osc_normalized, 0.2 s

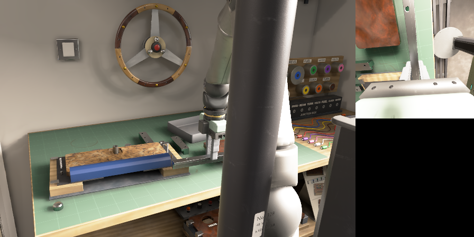R 422 -141 927, 1 0 -100, -100 9 -1, 20. Base. Camera -284 346 1333, 84 -43 -32, -45 -89 2

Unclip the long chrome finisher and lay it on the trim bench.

[-0.093, -0.107, -0.147, 0.000, 0.000, 0.000, 1.00, 0.000, 0.000, 0.000]
